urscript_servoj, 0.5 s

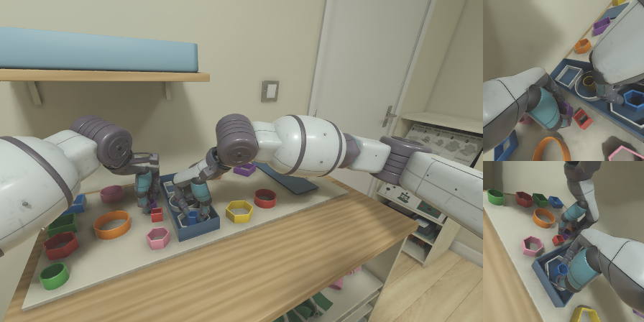R joints 122 29 -79 110 62 -75 49, 726 88 925, 0 -1 -100, 84 54 0, 16, tips 21 33 153, 23 83 154, 9 56 78. L joints 117 50 -72 101 71 -68 24, 833 188 922, 0 0 -100, -90 43 0, 19, tips 22 -31 153, 22 -86 154, 9 -54 91. Torso joints 291. Base. Camera 253 195 1288, 81 -42 -40, -45 -89 4
servoj([2.1262, 0.5100, -1.3856, 1.9190, 1.0846, -1.3039, 0.8553]) # right
rq_move(220) # right
set_thumb([0.021, 0.033, 0.153]) # right
set_index([0.023, 0.083, 0.154]) # right
set_middle([0.009, 0.056, 0.078]) # right
servoj([2.0356, 0.8810, -1.2600, 1.7546, 1.2473, -1.1811, 0.4268]) # left
rq_move(215) # left
set_thumb([0.022, -0.031, 0.153]) # left
set_index([0.022, -0.086, 0.154]) # left
set_middle([0.009, -0.054, 0.091]) # left
set_torso([0.291])
set_base([0.000, 0.000, 0.0000])

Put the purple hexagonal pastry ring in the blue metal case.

servoj([2.1677, 0.5159, -1.3392, 1.9039, 1.1498, -1.3429, 0.8201]) # right
rq_move(211) # right
set_thumb([0.021, 0.029, 0.153]) # right
set_index([0.023, 0.086, 0.154]) # right
set_middle([0.009, 0.054, 0.090]) # right
servoj([2.0574, 0.8757, -1.2451, 1.7523, 1.2651, -1.2114, 0.4243]) # left
rq_move(249) # left
set_thumb([0.022, -0.042, 0.151]) # left
set_index([0.023, -0.077, 0.152]) # left
set_middle([0.009, -0.054, 0.083]) # left
set_base([0.000, 0.000, 0.0003])
